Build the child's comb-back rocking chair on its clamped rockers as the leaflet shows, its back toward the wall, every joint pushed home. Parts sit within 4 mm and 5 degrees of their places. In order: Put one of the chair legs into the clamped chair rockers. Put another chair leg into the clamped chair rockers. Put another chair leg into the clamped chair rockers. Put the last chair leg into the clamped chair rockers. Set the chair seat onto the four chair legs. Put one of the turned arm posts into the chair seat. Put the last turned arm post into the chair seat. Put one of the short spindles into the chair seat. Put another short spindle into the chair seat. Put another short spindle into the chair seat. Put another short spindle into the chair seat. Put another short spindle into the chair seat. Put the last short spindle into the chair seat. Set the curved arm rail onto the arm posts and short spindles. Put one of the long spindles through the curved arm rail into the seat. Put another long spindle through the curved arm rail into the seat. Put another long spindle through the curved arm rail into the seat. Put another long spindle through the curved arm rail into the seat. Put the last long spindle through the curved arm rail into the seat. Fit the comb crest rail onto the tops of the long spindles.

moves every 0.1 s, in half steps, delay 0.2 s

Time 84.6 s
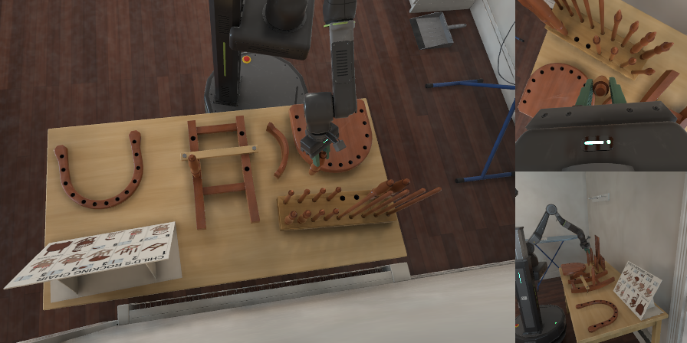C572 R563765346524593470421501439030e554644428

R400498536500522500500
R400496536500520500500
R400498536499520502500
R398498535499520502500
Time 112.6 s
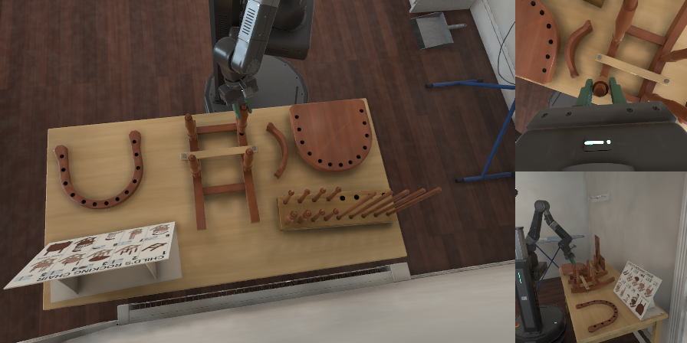C572 R508773385520593468416500446030e525637441

R499508502
R499520502502500501500
R502524501
R502524501
R501522503
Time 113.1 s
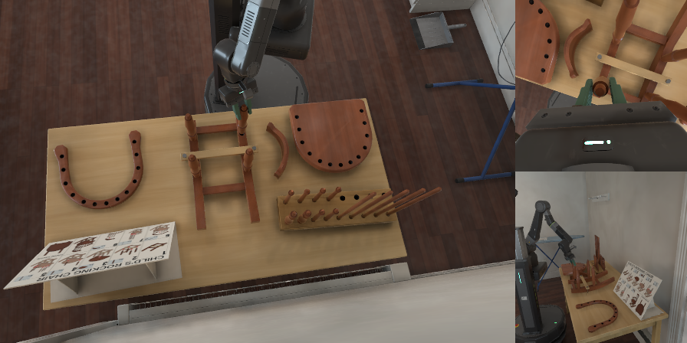C572 R508776385520593469416500447030e524639438

R501520503
R501512503
hold
hold
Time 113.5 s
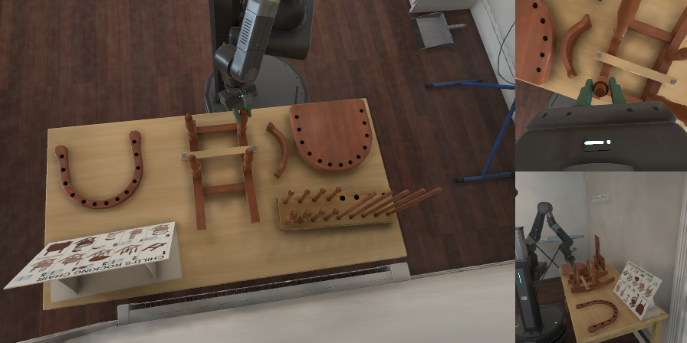C572 R508780385520593469416500446030e522641435

R502502501500500500514
hold
hold
hold
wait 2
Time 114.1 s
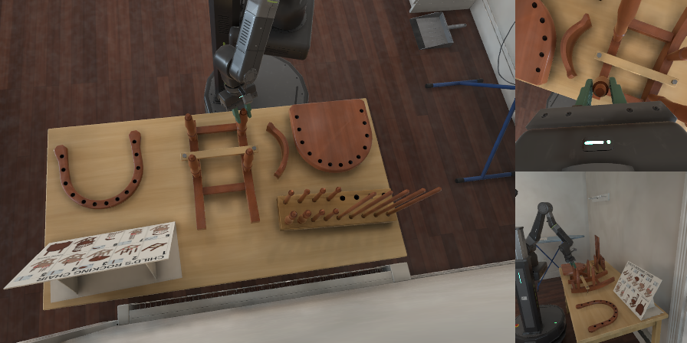C572 R508781385520593469416501446044e522642435

hold
hold
hold
hold
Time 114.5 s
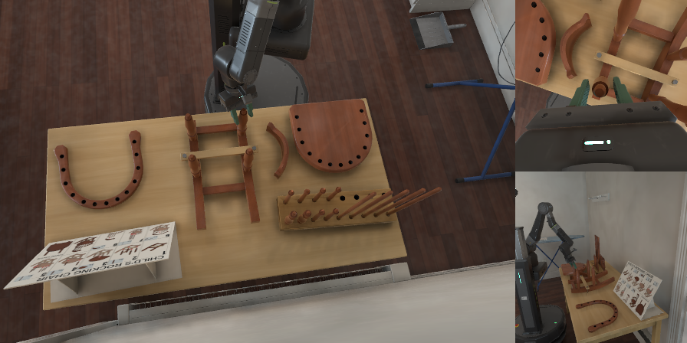C572 R508781385520593469416501446044e522642435

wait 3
R502474501
R502448501
R503434503
R503432503500500500538
R504442501
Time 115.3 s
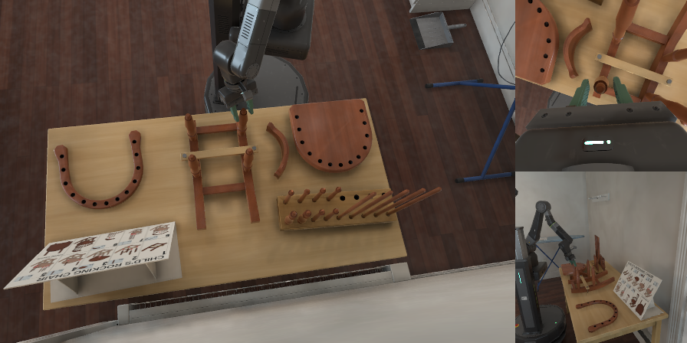C572 R508771385520593469416500446044e525637442

R509456499502500501500
R529470498510500502500
R553482496518498502500
R578496497526500505500
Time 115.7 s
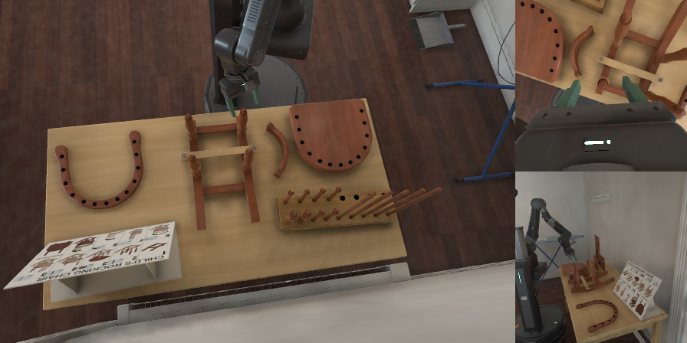C572 R510761385520594472415502447082e530632450

R592508498532502512500
R598516500532502518500
R598518500528504523500
R596516499519506528500
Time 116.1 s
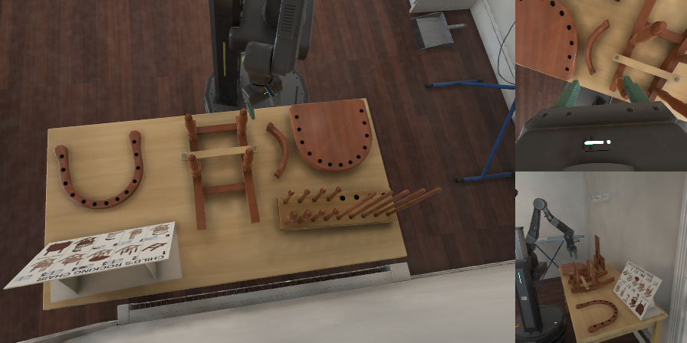C572 R529762384511599494415507448082e541634445

R596516499514506533500
R596514499508504535500
R596514499502504535500
R598514500496502535500
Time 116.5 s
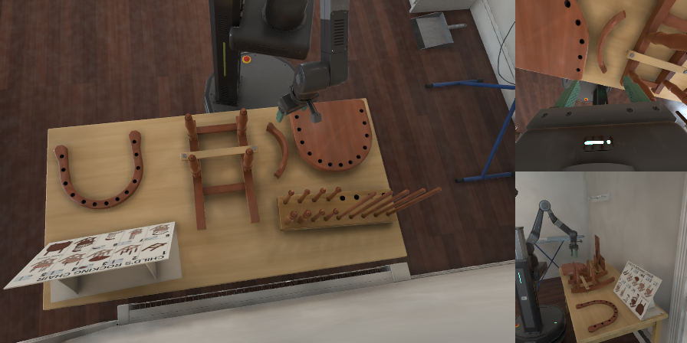C572 R550766383486599506413491451082e558638439

R598514500491500535500
R597516502488500534500
R597518504484500532500
R598520506482498532500
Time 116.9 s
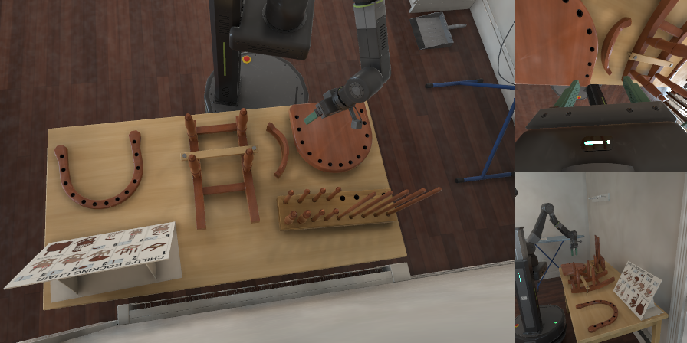C572 R575770382457590500420462453082e578644437

R597522510483496530500
R595526514481494529500
R594528517479492528500
R590532522479492528500
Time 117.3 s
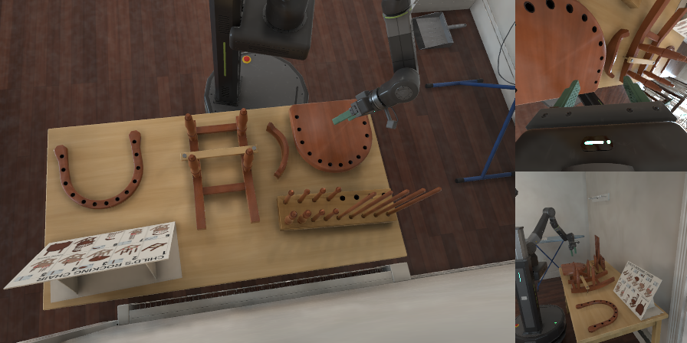C572 R594775384439578488432440457082e600656438

R586536527479492528500
R581540534479492528500
R577544541479494528500
R568550546480494531500
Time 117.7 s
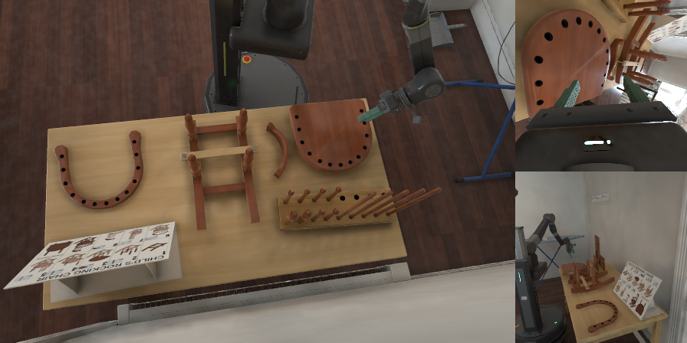C572 R616784391423556470453418466082e621673444

R560552550480492531500
R555552554481492529500
R547550558479492528500
R536550558477490528500
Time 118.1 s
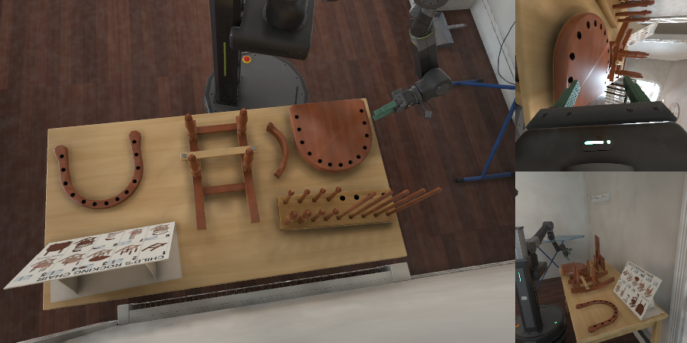C572 R630796402414531459476405478082e639697453

R525550558476490525500
R510544548477490521500
R498538535479490518500
R481524517485494512500
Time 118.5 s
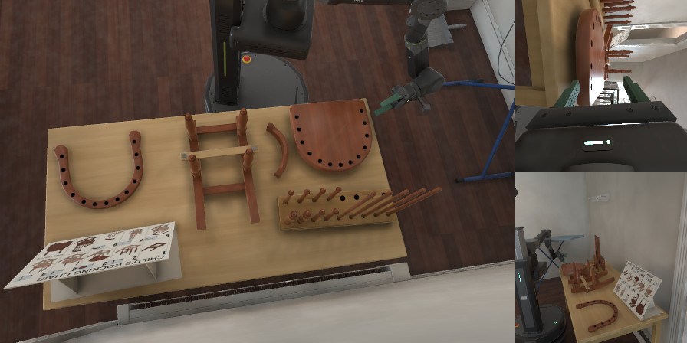C572 R635805412414509450494400493082e648720463

R475512499492498505500
R481504495497500503500
hold
hold
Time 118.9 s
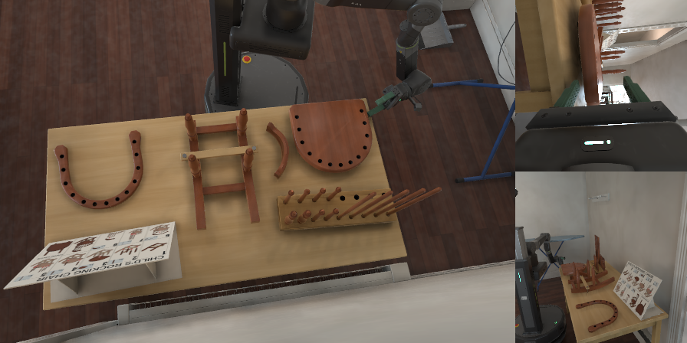C572 R631809414415500447500400500082e648726464

hold
hold
hold
R496498500
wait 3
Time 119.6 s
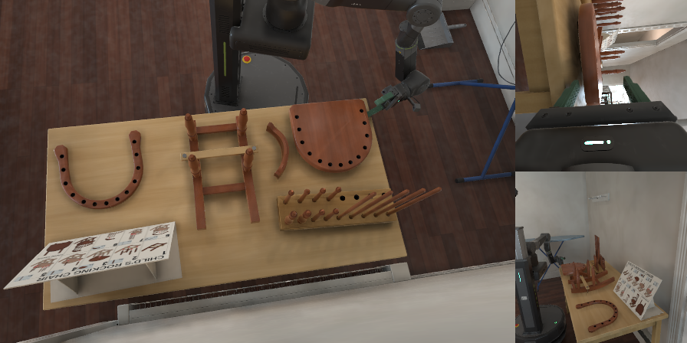C572 R631809414415500447500400500082e648726464

R481500489
R460500477501498498500
R450500469
R448500468500500500500
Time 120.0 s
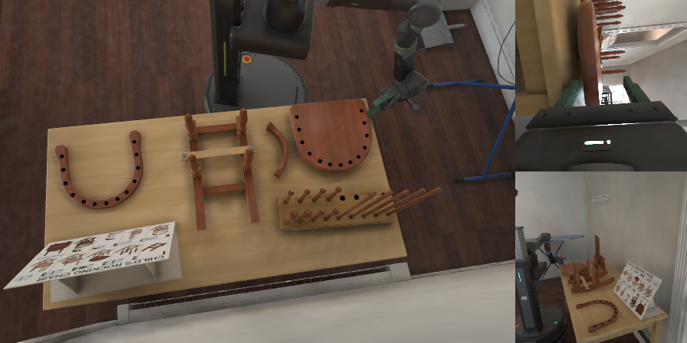C572 R625809410416500446500400500082e648725462

R449500471
R453498472
R461498477
R472498483
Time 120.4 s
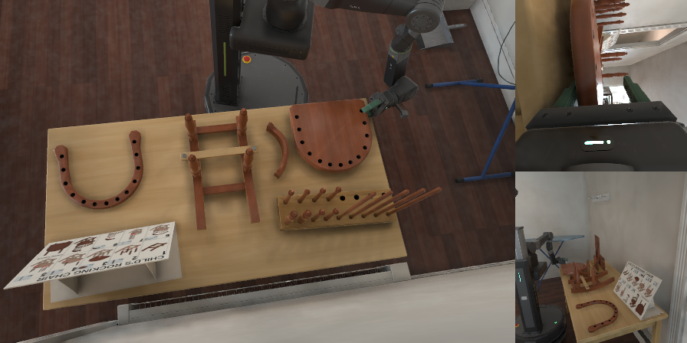C572 R616809404415500447500400500082e645723454

R486498493
hold
hold
R499498502500500500460
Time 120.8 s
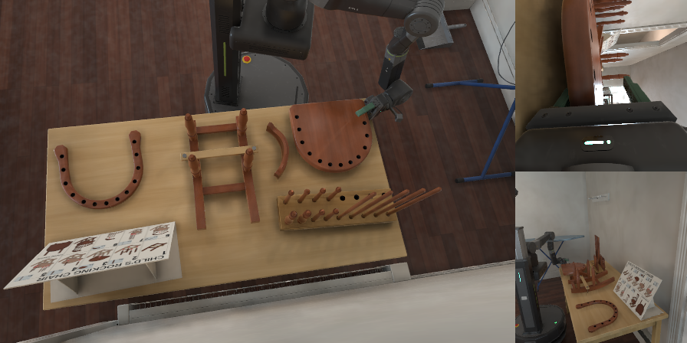C572 R612809402416500447500400500082e644722451

R499498502500500500460
R497498501500500500460
hold
R497498501500500500460
R499498502500500500460
R499498502500500500460
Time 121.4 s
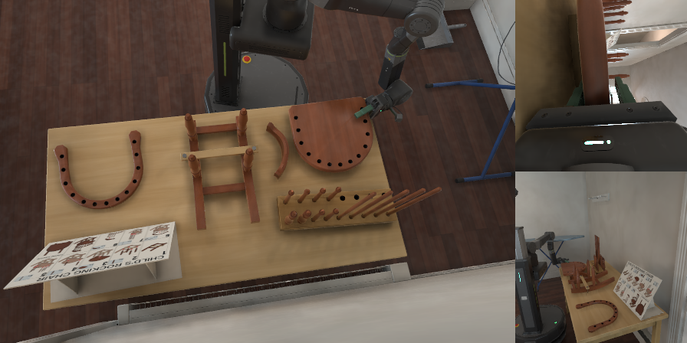C572 R612809402415500447500400500043e644722451

R499496502500500500461
hold
hold
hold
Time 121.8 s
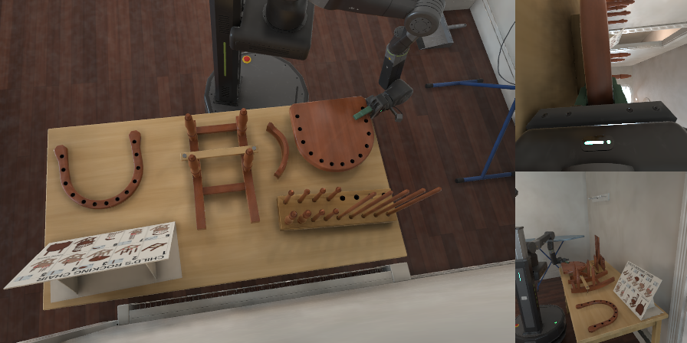C572 R612810402416503447497400498032e643721451

hold
hold
hold
R497470501
R496444500
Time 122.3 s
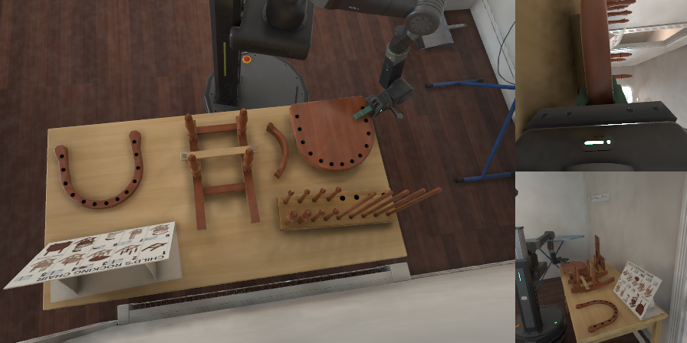C572 R612810402416504447497400498032e643720451

R482424498
R464410493
R448404490
R438406488
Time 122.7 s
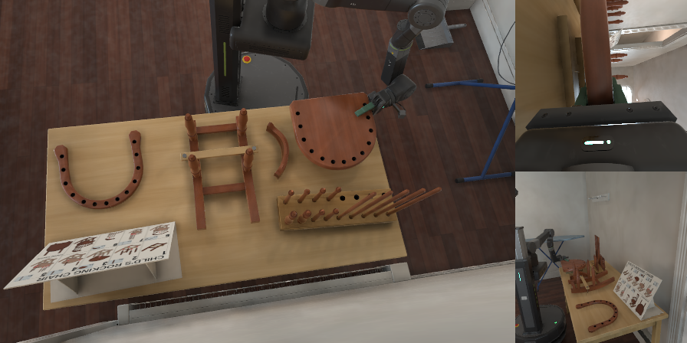C572 R610798401416504446497400497032e640706450

R435412487
R430416487
R426418486
R425420485
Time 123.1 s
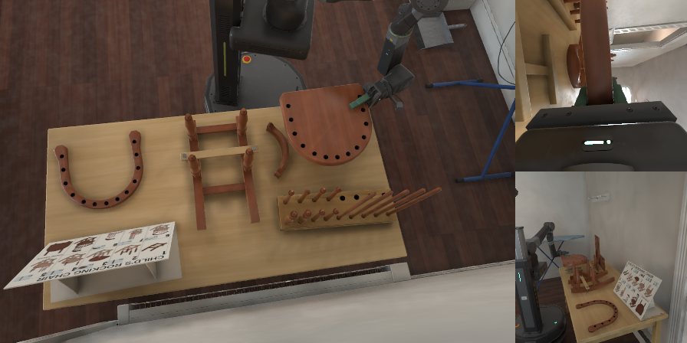C572 R594777398416504446497400497032e631686445

R421426484
R415432482
R411438480
R408446479493504506500
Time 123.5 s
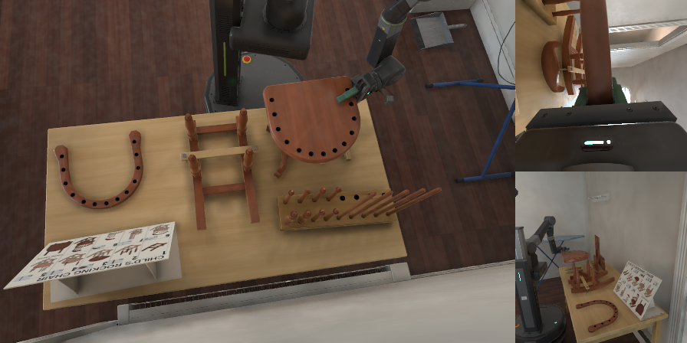C572 R577762393416504446497400497032e617671439

R404454477
R403462475
R399470474
R397478473
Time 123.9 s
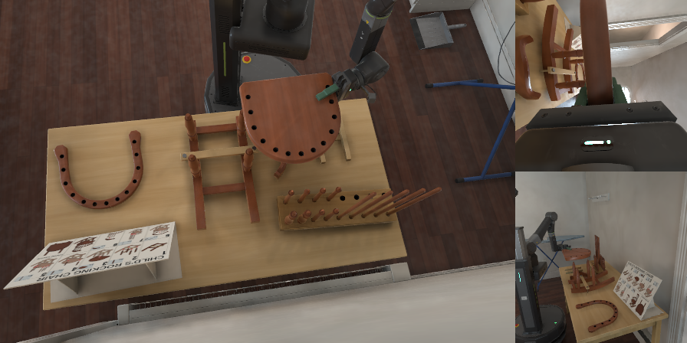C572 R559753389416503446497400498032e599661431

R397484473
R397490473
R397494473
R397500473
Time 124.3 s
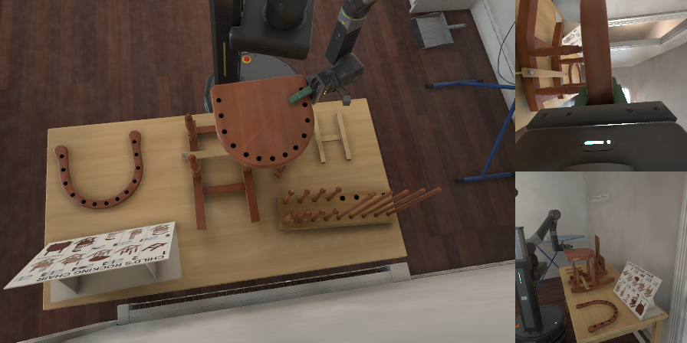C572 R533750381416504446497400498032e577658419

R401508472
R411518476
R438526484495504507500
R466528489
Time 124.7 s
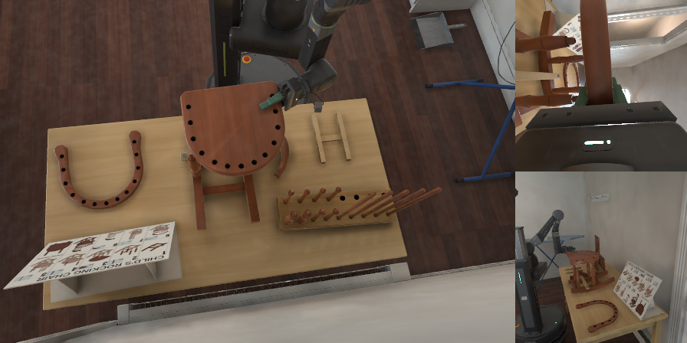C572 R514752376416504446497400498032e554661410

R489516496
hold
hold
R500494500495500509500
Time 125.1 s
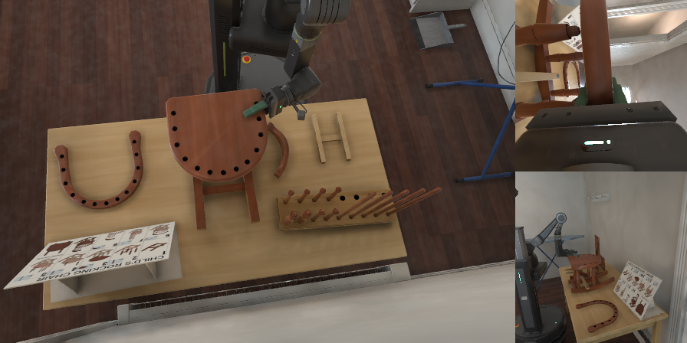C572 R507758374415504447497400498032e550665406

R500494500494500511500
hold
R502494501495500509500
hold
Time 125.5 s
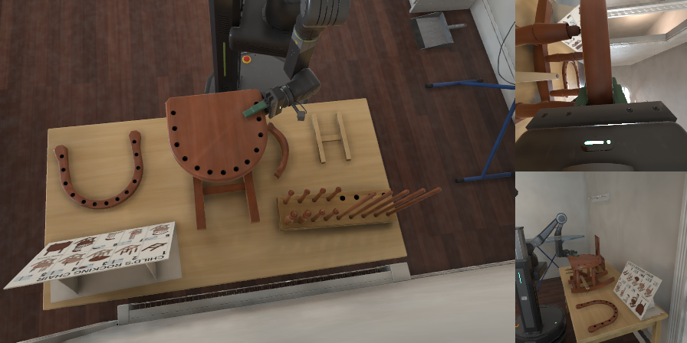C572 R507758374415502447499400499032e550667405

hold
hold
hold
R501492503
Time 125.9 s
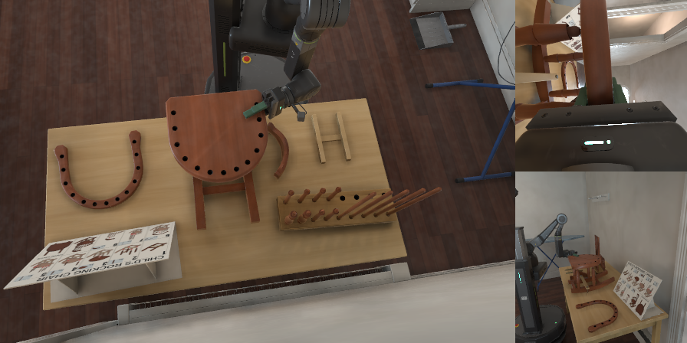C572 R507758374415501447499400499032e550667405

R501490503493500508500
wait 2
R502502501498502506500
R501512503
R499518502
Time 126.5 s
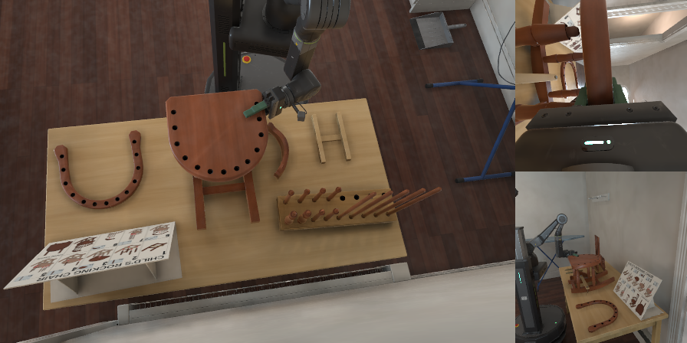C572 R507758374415500448500400500032e550668404

R499516502
R499516502
R502516501
R502516501
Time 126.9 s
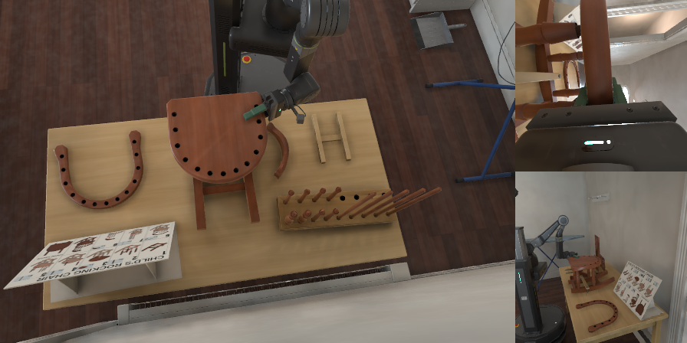C572 R507763374415501448500400499032e551673401

R501510503495498507500
R499504502
R499502502496500505500
hold
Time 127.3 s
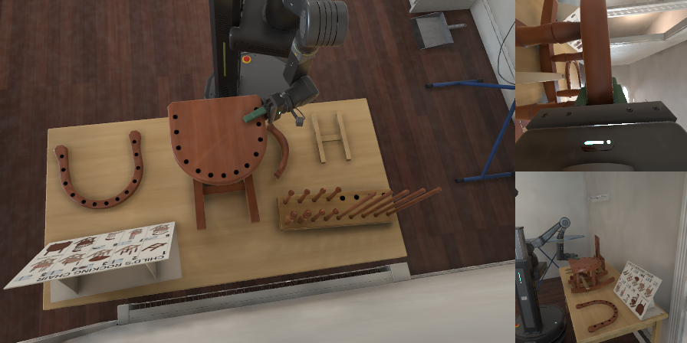C572 R508766374415499447501400500032e550677398

hold
R499504502501500498518
hold
hold
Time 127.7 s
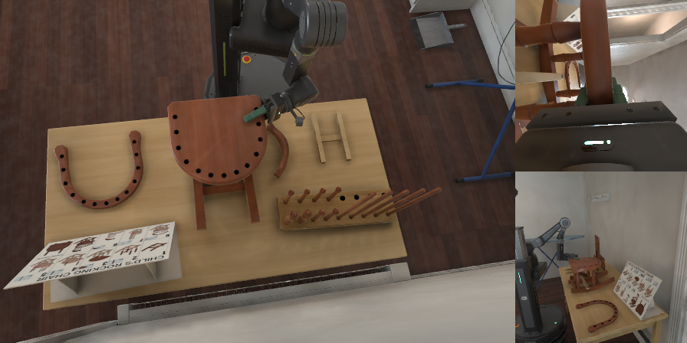C572 R507766374415500447500400500032e550676399

hold
hold
hold
hold
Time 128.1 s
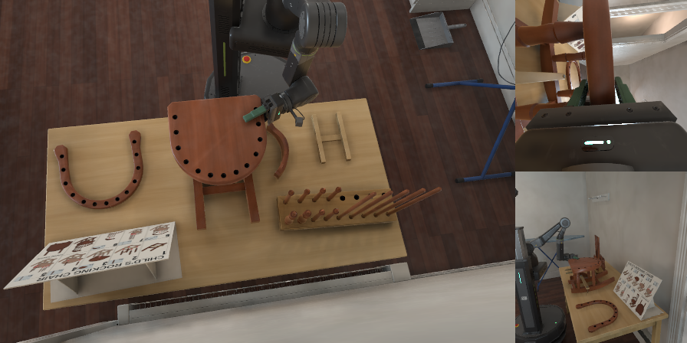C572 R507767374415500447500400500050e550677398

R501500503
R501502503
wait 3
R520498514
R543498529
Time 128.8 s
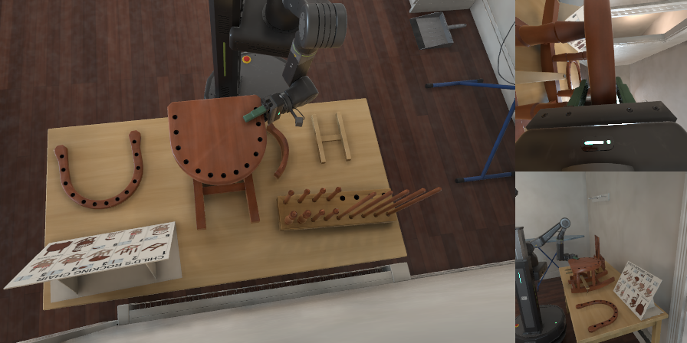C572 R507767374415500447500400500050e550677398

R555498535
R557500536
R556500538
R555498535
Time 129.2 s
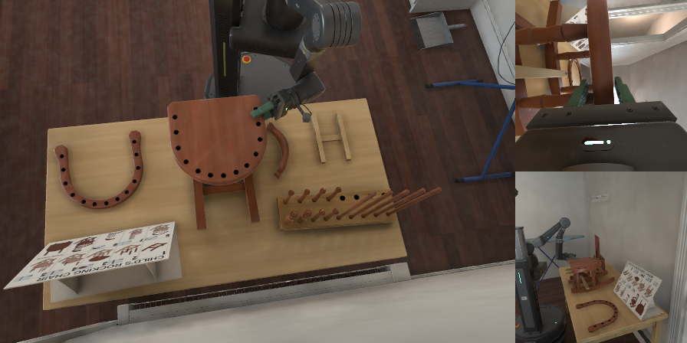C572 R518767381415500447500400500050e566678400

R543488529
R529474519
R516444510
R505416504
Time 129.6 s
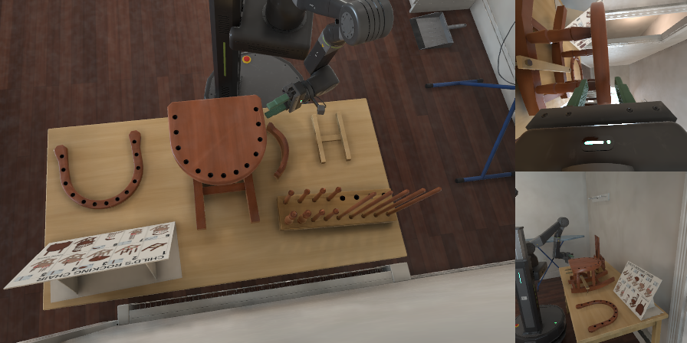C572 R528765387415500447500400500050e580675406

R494402500
R485404494
R487420495
R492444499
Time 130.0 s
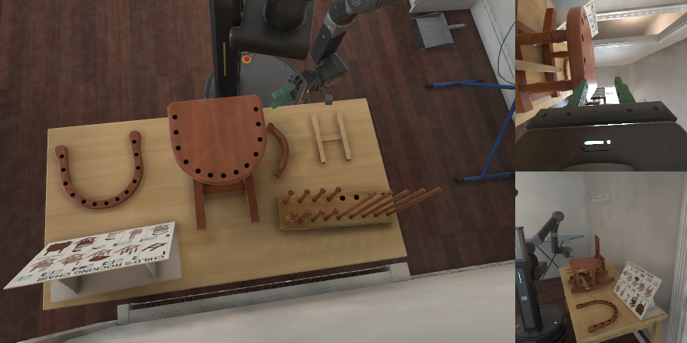C572 R528747387415500447500400500050e573655421

R496470500
hold
hold
hold
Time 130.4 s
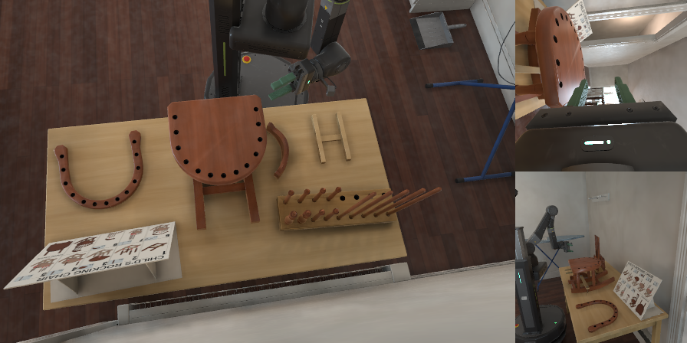C572 R526737386415500447500400500050e569648427

B499500500
B494497500
B483492500
B471487501
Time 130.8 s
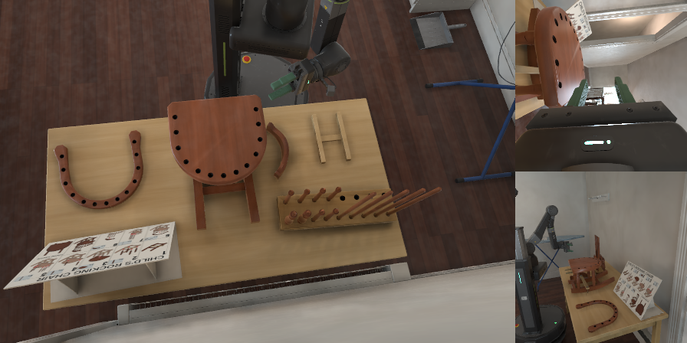C572 R526737386415500447500400500050e568648427

R494500500 B461482501
B453479501
B448476500
B445475501
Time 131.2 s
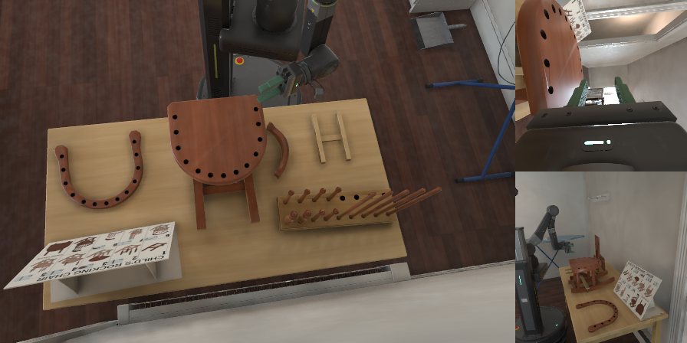C572 R512737381415500447500400500050e551648422

B444475501
B445476501
B450477500
B457480501
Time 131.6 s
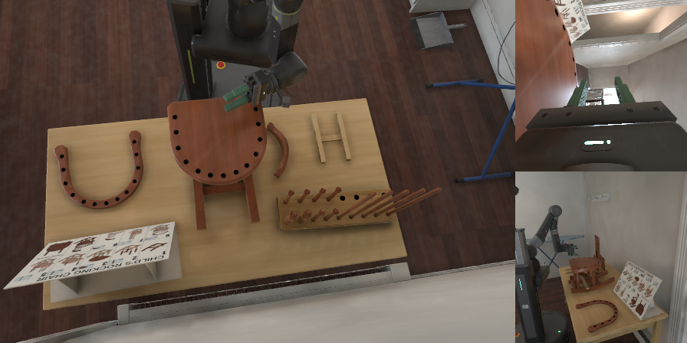C572 R486737373415500447500400500050e526648414

B467485501
B477490500
B489495500
hold
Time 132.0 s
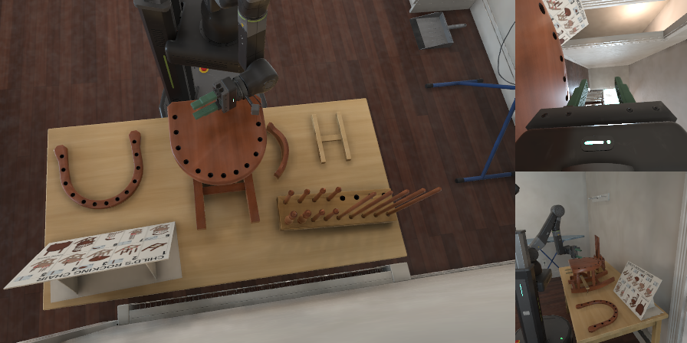C572 R466737367415500447500400500050e509648409

hold
hold
hold
hold
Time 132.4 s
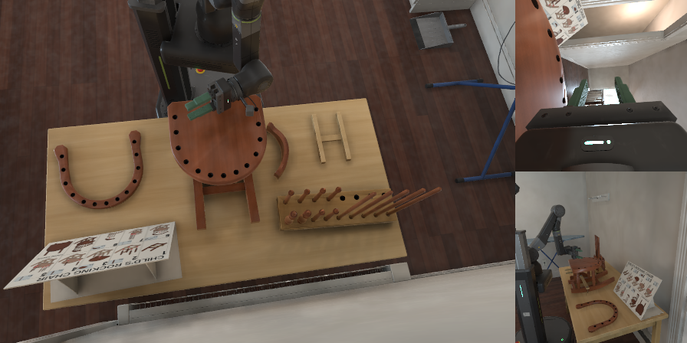C572 R467737367415500447500400500050e509648408

hold
R503500499501500498488
R516508485505502493500
R535516470511506487500
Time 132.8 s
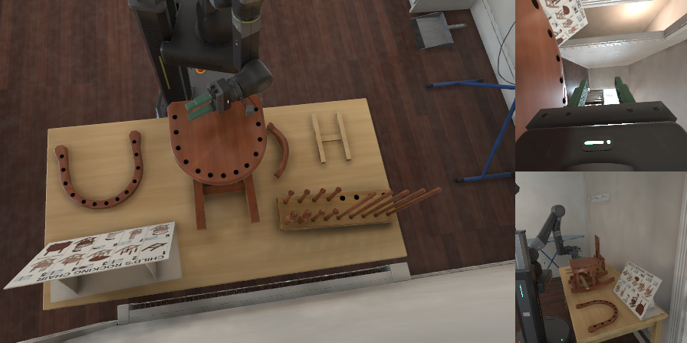C572 R466737367415500447500400500050e509648409

R554522458517506478500
R567526452521502472500
R578524452520498469500
R584518452518494468500
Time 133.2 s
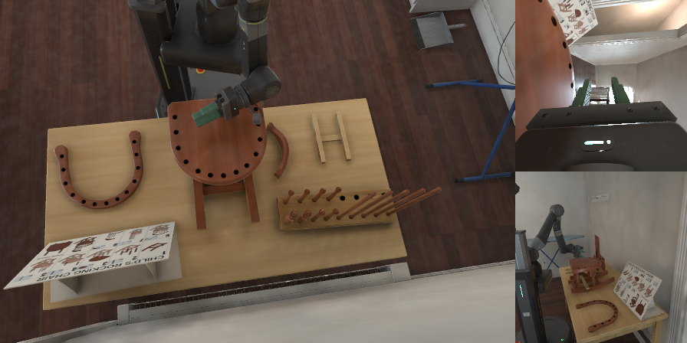C572 R475742359415516450487401490038e513646413

R591514457518490468500
R595510459516486470500
R596504459516484470500
R596502461516484470500
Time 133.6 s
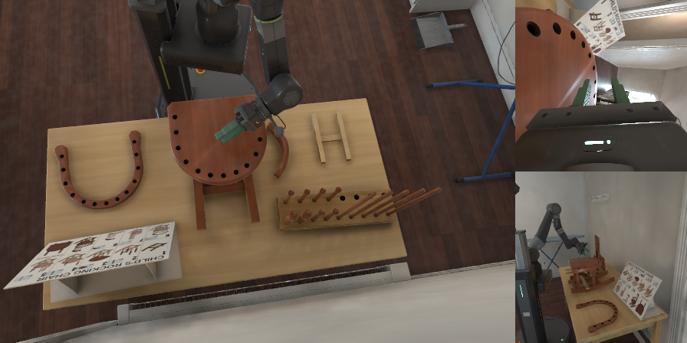C572 R494746348424542450466409475038e517643420

R596500461516484470500
R595500459516484470500
R589500456516486470500
R583502454518486470500
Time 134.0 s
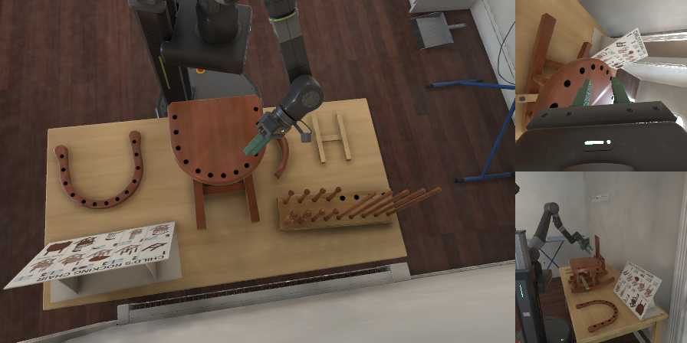C572 R519747337445566449448425458038e520643423

R574508451519488471500
R561514450522490470500
R546524451524492471500
R530534454525494473500
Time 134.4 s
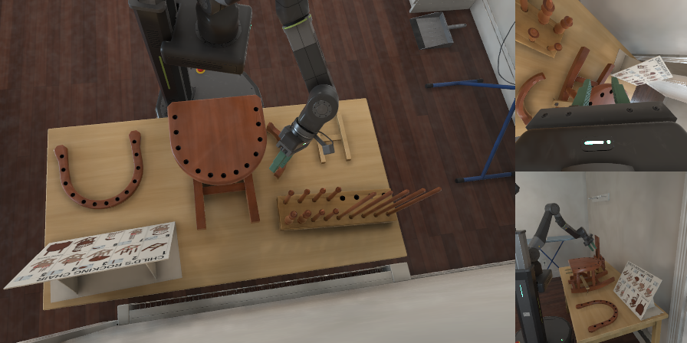C572 R535749326467584457438446443038e522646418

R521542455525496473500
R518544458523494472500
R519544460519492471500
R524542460518490468500
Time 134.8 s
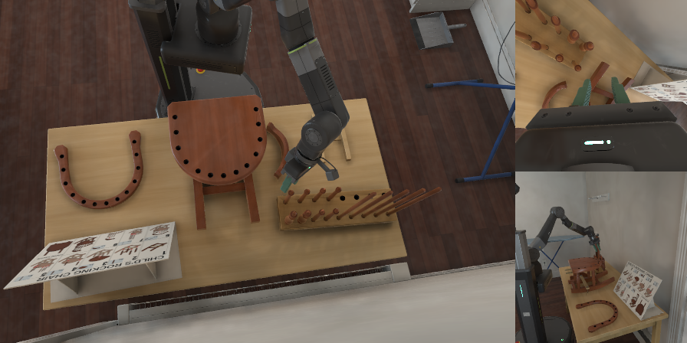C572 R541756317484594471432468434038e522655407

R528544459514488469500
R527546461509486469500
R521544474507490477500
R510538485503494486500
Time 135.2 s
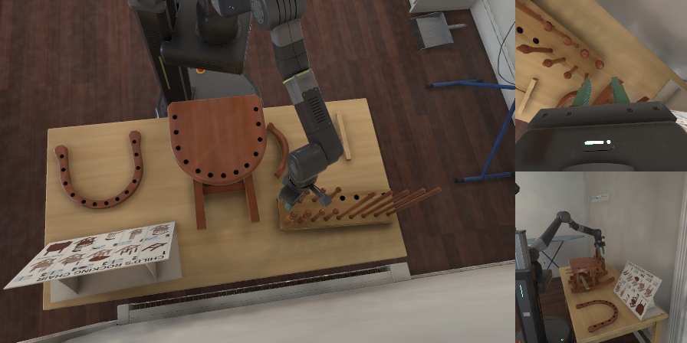C572 R547767307509598483434493426038e520666395

R504522495
hold
hold
hold
